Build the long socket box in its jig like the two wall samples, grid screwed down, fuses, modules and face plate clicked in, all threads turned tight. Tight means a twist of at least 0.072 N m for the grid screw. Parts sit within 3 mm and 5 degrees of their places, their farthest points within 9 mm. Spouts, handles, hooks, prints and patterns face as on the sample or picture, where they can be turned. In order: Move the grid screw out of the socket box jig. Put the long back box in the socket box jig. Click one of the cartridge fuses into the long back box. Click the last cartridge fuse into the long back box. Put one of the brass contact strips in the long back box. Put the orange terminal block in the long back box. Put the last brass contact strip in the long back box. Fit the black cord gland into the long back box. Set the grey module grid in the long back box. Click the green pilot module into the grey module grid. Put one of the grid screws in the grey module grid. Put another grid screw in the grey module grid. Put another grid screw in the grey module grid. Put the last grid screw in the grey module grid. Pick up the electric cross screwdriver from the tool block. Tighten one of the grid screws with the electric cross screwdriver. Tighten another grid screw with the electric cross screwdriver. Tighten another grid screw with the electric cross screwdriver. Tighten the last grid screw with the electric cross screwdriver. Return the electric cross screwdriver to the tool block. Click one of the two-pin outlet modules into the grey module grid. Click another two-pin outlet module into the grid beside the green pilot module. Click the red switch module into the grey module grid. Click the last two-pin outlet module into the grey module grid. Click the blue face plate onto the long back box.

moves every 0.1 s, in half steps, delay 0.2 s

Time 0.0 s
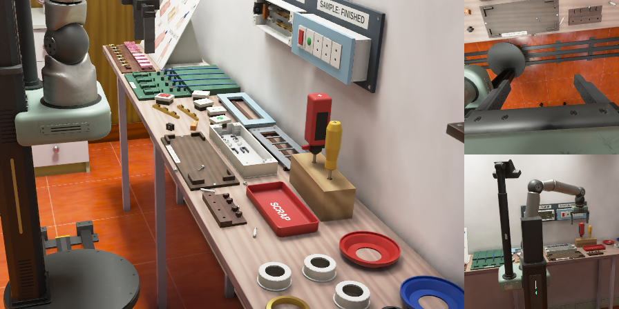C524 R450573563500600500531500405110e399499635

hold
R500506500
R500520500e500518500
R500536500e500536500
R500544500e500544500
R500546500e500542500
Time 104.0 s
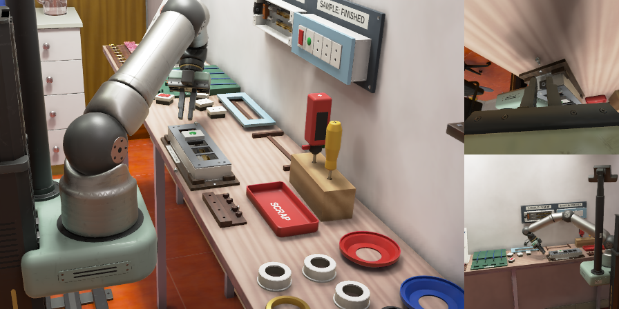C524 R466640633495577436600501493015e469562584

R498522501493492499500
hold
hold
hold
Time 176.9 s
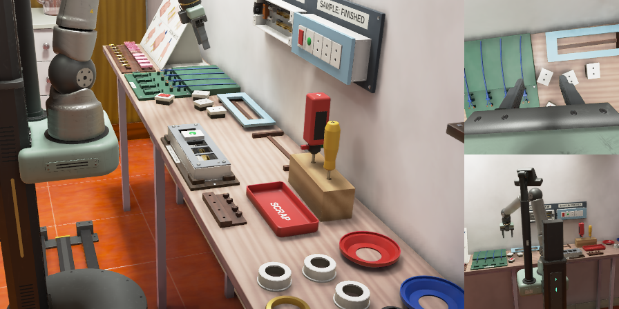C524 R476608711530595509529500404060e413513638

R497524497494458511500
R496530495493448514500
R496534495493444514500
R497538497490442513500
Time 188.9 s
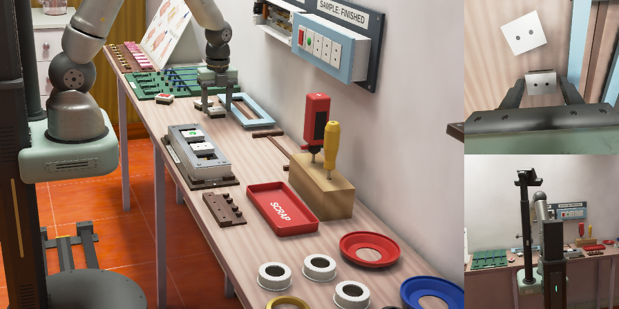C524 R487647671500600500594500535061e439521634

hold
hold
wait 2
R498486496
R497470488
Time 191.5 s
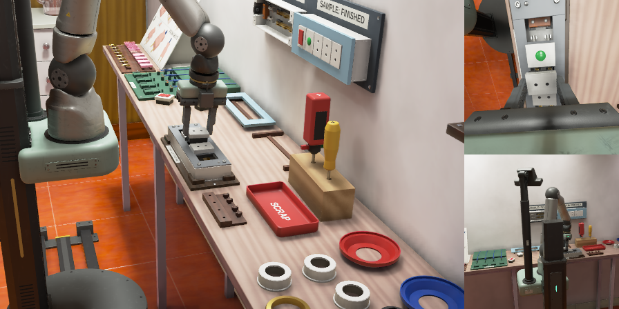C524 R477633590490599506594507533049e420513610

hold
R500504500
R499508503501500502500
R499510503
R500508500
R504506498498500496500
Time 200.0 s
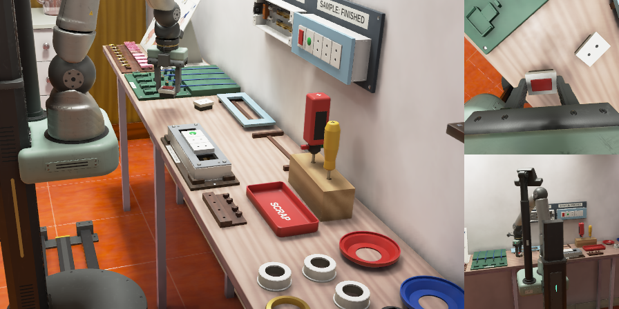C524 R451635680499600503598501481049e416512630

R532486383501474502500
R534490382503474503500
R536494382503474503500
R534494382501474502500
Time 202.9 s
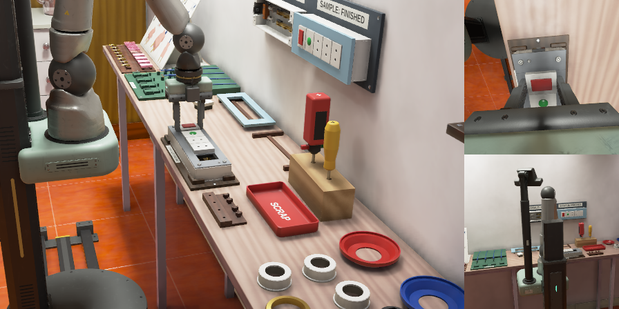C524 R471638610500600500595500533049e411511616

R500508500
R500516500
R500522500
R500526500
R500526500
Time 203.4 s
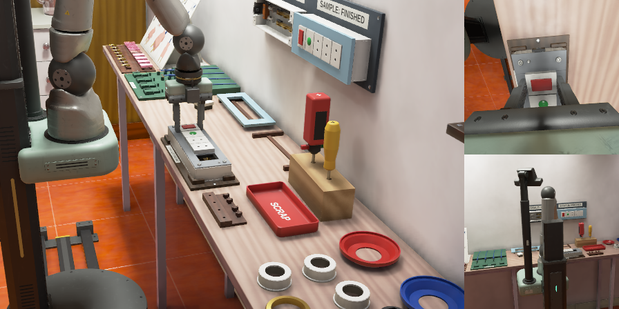C524 R471639610500600500595500533049e413511616

R500526500500500500500
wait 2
R500514500
R500504500
R500502500
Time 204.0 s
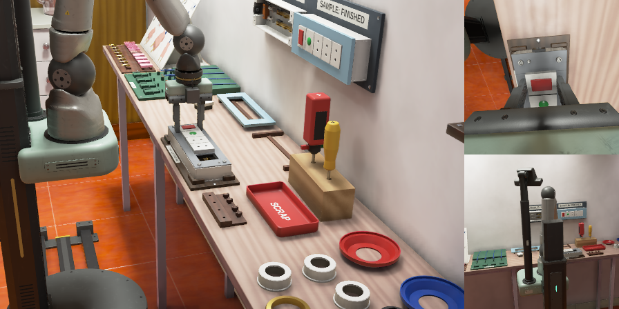C524 R471639610500600500595500533049e413511616

R500502500500500500510
R501502502500500500509
hold
hold
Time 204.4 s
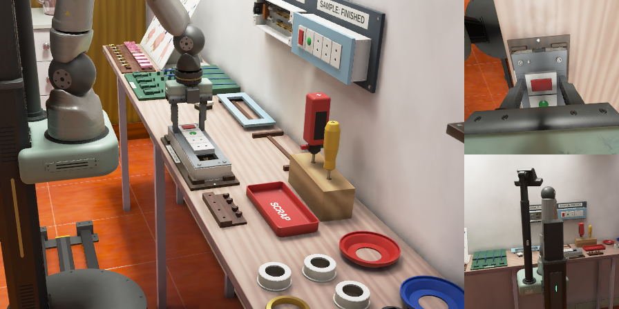C524 R471639610500600500595500533059e412511616

R499498498
R499488498
R500478504
R502474521500498500500
R504474542500496500500
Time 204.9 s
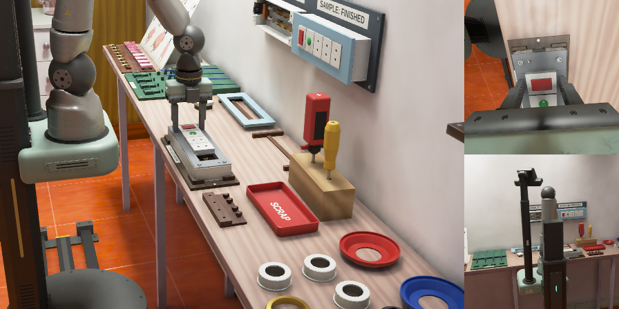C524 R471638610500600500595500533058e411511616

R506480573500492500500
R506486599500488500500
R508490614500486500500
R509494615500488500503
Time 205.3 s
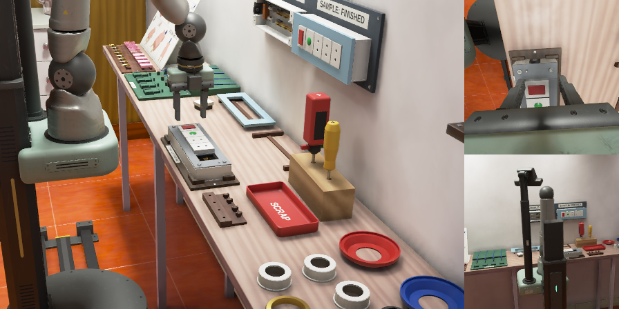C524 R471633620500600500593500536058e407510619

R509502615503488501500
R509504615503486501500
R509506617502486499500e556512516
R509512617502486499500e562516520
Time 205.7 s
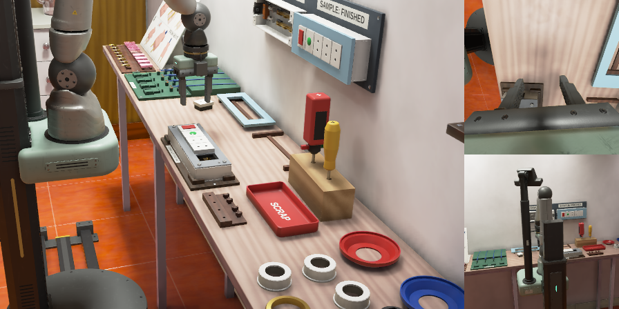C524 R473631645500600500589500545061e411511622

R510518613502488499500
R509522611500488500500
R508530594500490500500
R506538573502492499500
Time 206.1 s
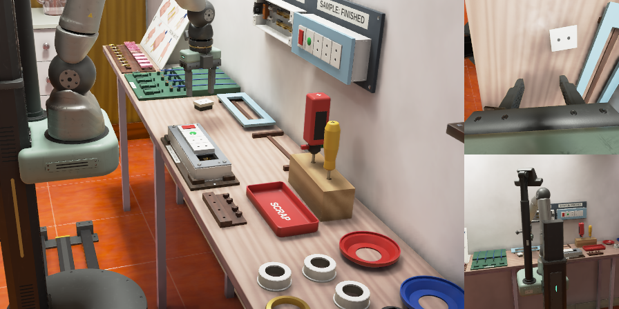C524 R475634671500600500584500554061e425515627

R501534540502494499500
R502526514
R501514502
hold
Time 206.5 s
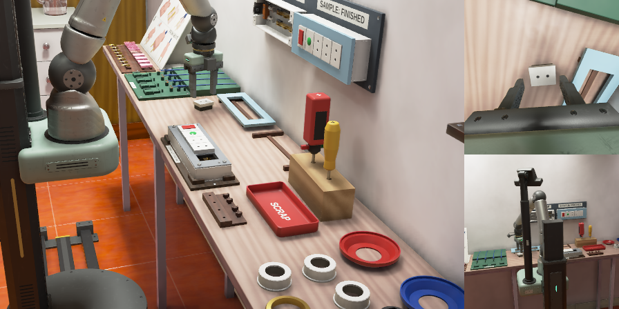C524 R477641688500600500580500559061e437520635

hold
R502510499
R502522499
R499522498
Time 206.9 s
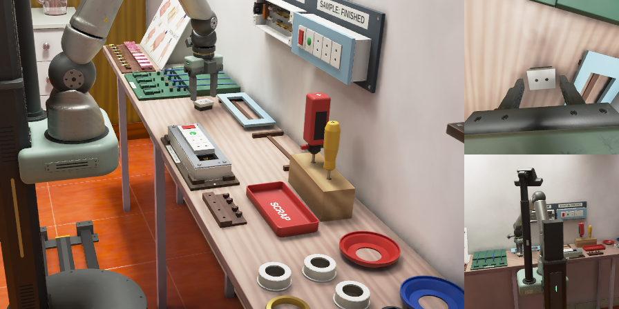C524 R477643688500600500580500560061e438521636

R499514498
R502508499
hold
hold
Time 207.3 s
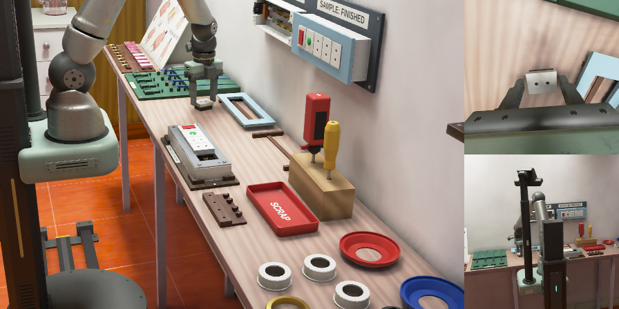C524 R477647688500600500580500560061e440522637

R500500500500500500476
hold
hold
R500500500
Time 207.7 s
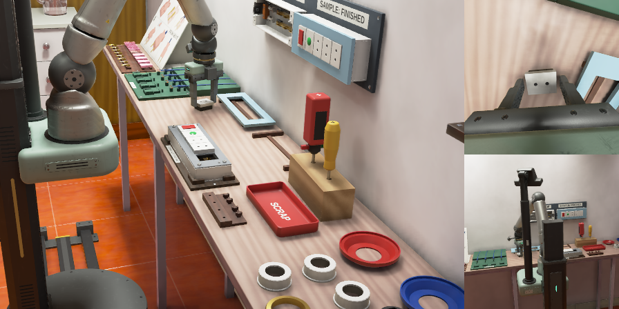C524 R477647688500600500580500560061e440523637

hold
hold
R499486498
R500472489500502500500
R503462460501504502500
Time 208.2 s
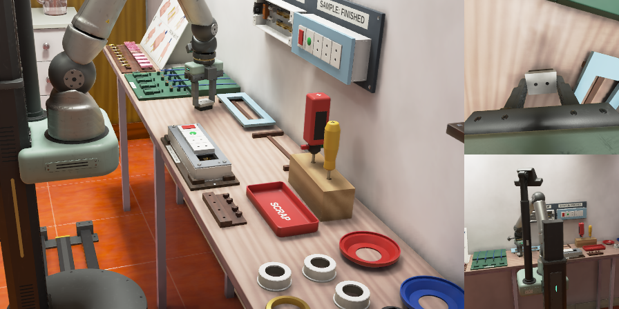C524 R477647688500600500580500560049e440523637

R505458433501506502500
R506460409501506502500
R507468396500506504500
R507476387500508504500
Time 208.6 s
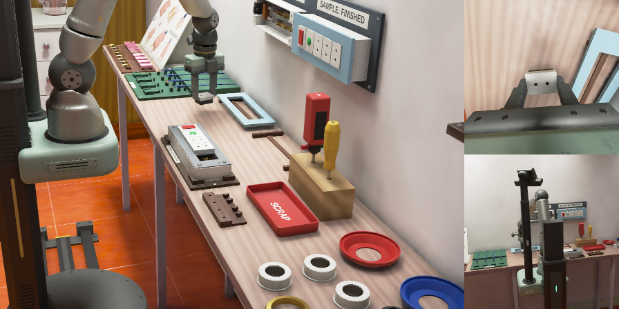C524 R478638677499600501582500557049e433518631

R507480387502510504500
R507484387502510504500
R509486386499508503500
R507488387499508503500
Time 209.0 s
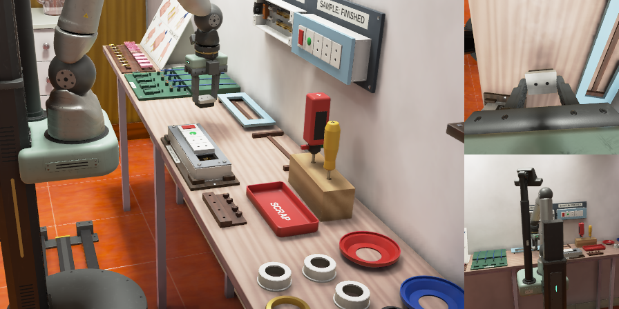C524 R479633655497600502585502552049e422514622

R507490387502508504500
R509492384502508504500
R509494384499508503500
R507494387499508503500
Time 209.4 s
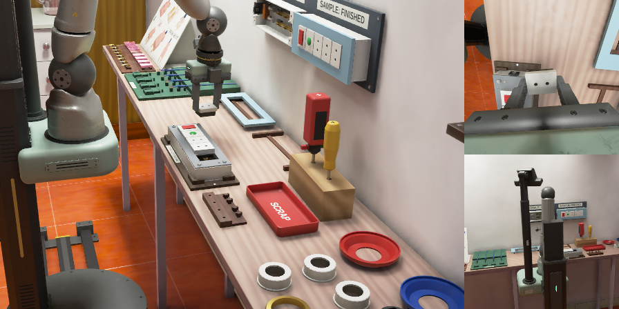C524 R481630626494600504589504546049e417512617

R507496387501510502500
R509498386501510502500
R507500387500508504500
R507504387500508504500
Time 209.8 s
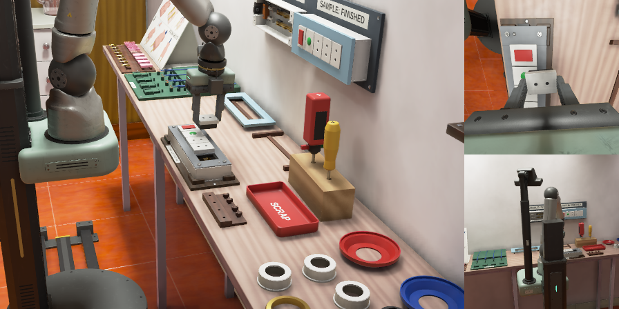C524 R483629600493600505592505540049e418513612

R508506393501508502500
R507508413501506502500
R504510440501504502500
R502514469
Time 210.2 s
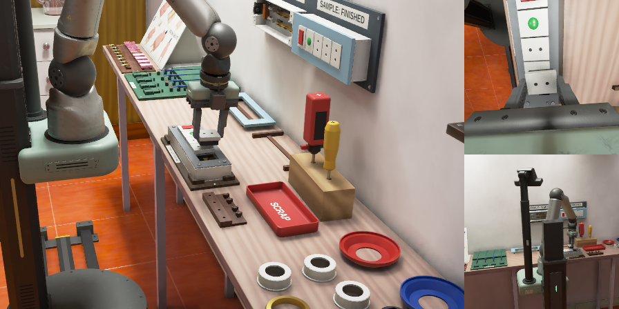C524 R484630576491599507594507534049e424515603

R503514490
R500510500
hold
hold
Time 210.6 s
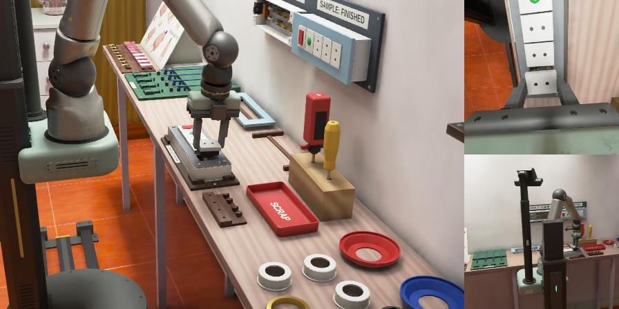C524 R485633570490599507594507533049e428518598

hold
R500502500
R500506500499500498500
R498508501
R498508501
R502508499
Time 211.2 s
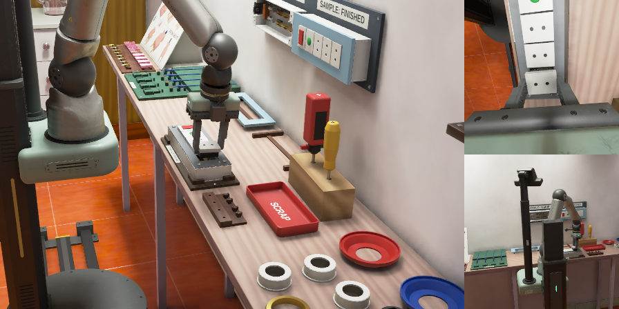C524 R484634570491599507594507533049e428518598

R504504498498502496500
R504502498494502492500
R500504500490500487500
R498508501490500487500
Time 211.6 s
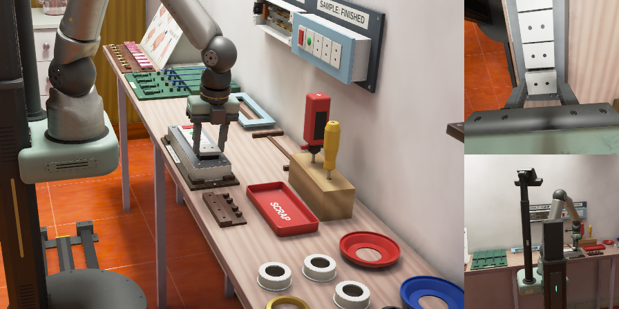C524 R485635570491599506594506533049e429518598

R499510503496500491500
R501510502
R500510500500500500500
R500510500
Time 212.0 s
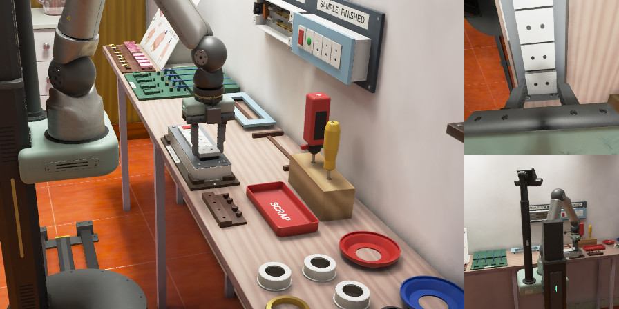C524 R484637570500600500595500532049e425516600

hold
hold
R500500500500500500510
R500500500500500500509
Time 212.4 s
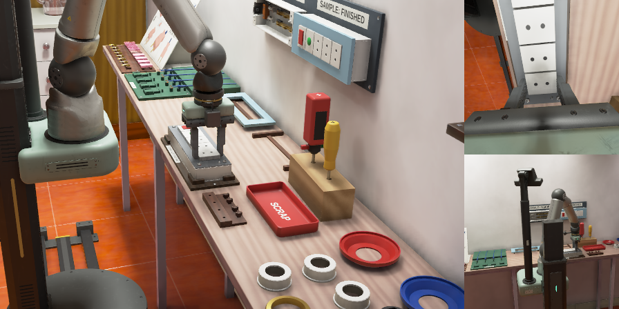C524 R484639570501600500595499532049e426517600

hold
hold
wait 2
R499500503
R499498503
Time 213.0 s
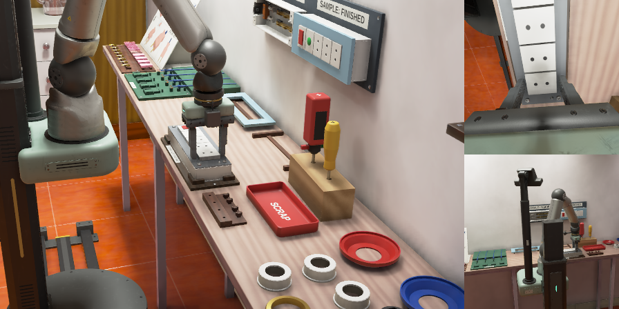C524 R484639570501600500595499532058e426517600

hold
R500500500
R500500500499500503479
hold
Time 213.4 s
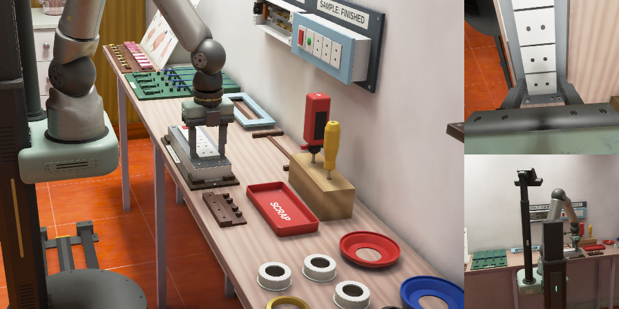C524 R484638571501600500595499532058e426517600

R500500500500500500500
hold
hold
hold
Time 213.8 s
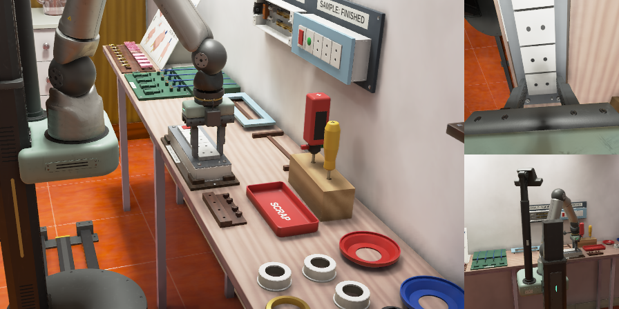C524 R484638571500600500595500532049e426517600

R500508500
R500516500
R500522500
R500528500
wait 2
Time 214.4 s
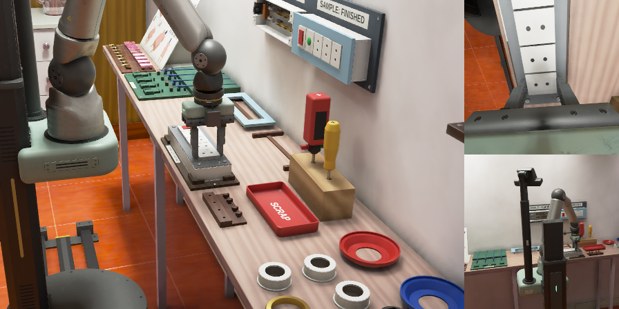C524 R484639571500600500595500532049e427517600

hold
R500514500
R500504500
R500502500
R500502500500500500510
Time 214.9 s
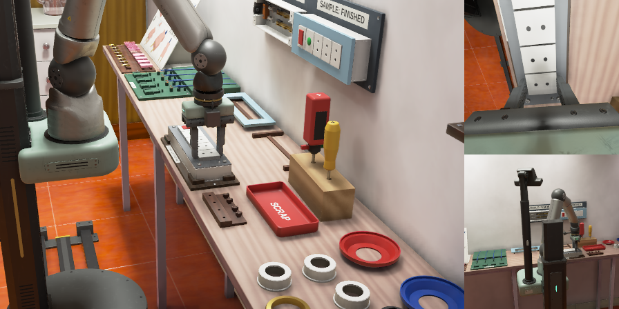C524 R484639571500600500595500532049e427517600

R500502500500500500509
hold
hold
R500498500
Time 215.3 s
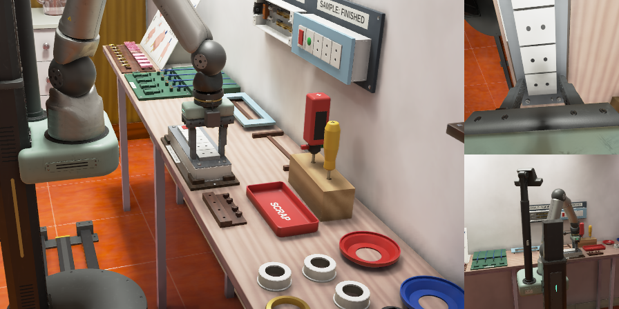C524 R484639571500600500595500532057e427517600

R500488500
R502478504
R505476522
R506478547
R510482578
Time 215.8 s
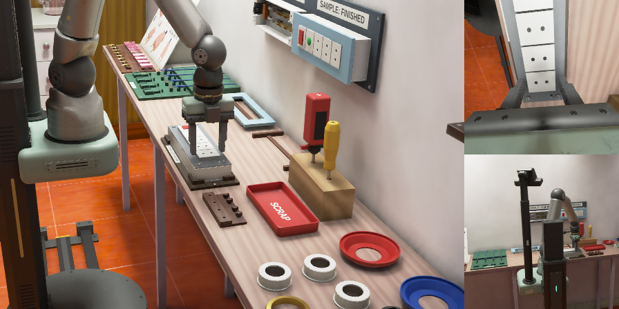C524 R484636572500600500595500532058e425516601

R515488604501502497500
R517492614
R516496617501500497500
R518498618
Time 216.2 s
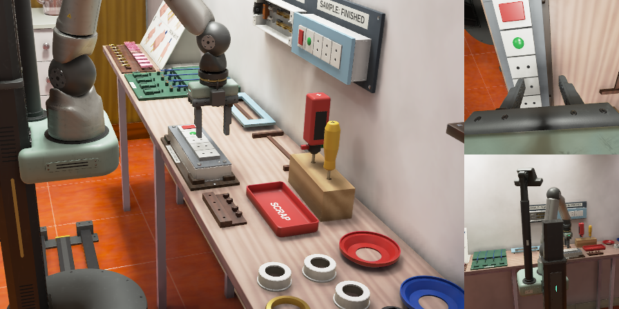C524 R487632591501600500595499531058e421514608

R516500617502500499475
R516502617501502497500
R516504617
R516506619503500497500
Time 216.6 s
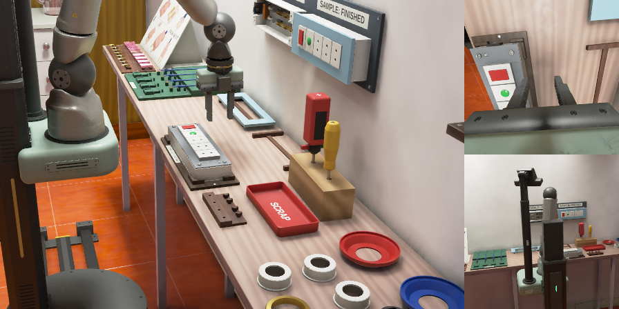C524 R491632617503600500595497531032e421513614

R517508616
R517510616
R517514616501502497500
R516518617
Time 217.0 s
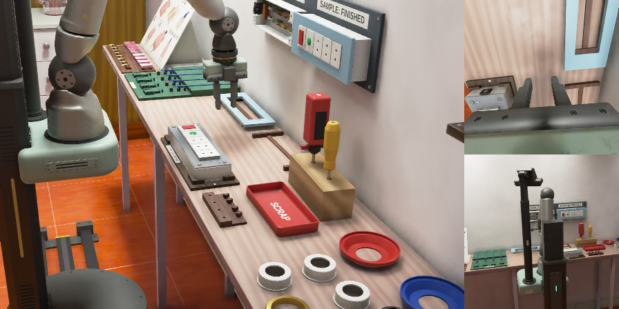C524 R494633643504600501595495531033e426515619

R516522612
R514530596502500499500
R510534578503500497500
R507532544
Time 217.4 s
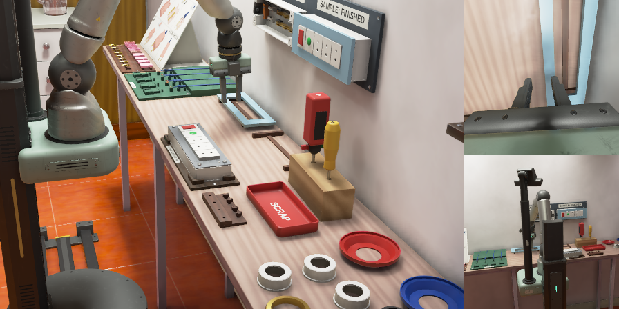C524 R498637666505600501595495530033e437519628

R502526516
hold
R500504500
hold
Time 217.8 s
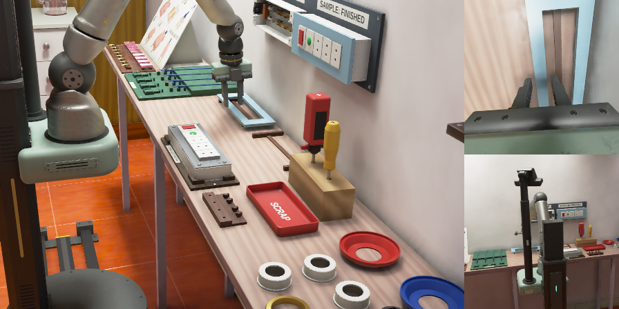C524 R499644677507600502595493530033e444524634

hold
R500510500
R500520500
R500516500
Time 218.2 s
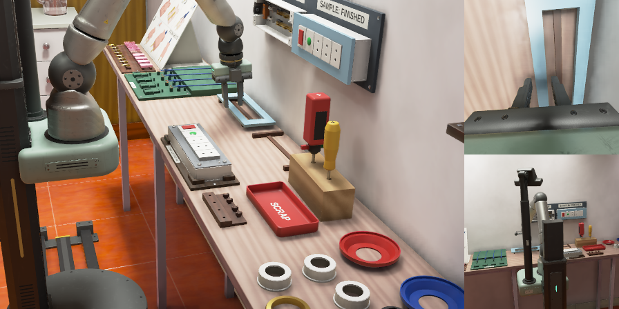C524 R499644677507600502595493530033e444524634

hold
R500500500
R500500500500500500476
hold
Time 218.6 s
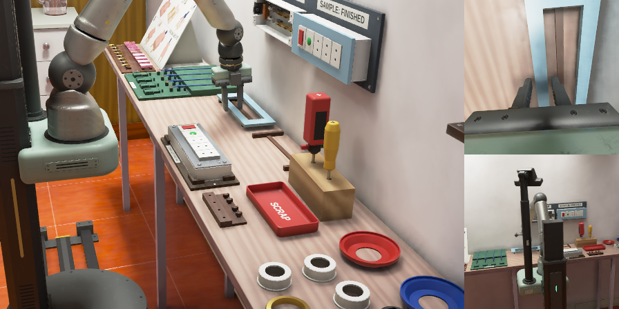C524 R499647677507600502595493530033e445525635

hold
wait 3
R502490499
R500478496
R493464479
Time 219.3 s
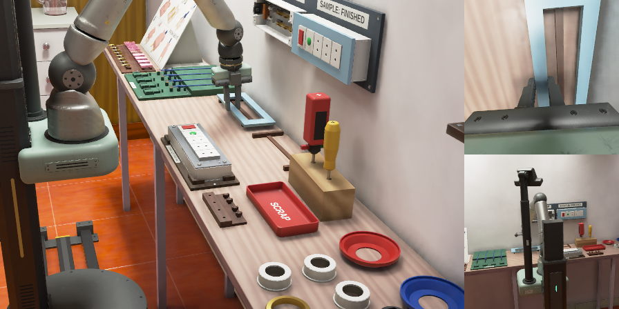C524 R499647677507600502595493530020e445525635

R484456457501500502500
R475456428499500503500
R468462407499498503500
R463470394
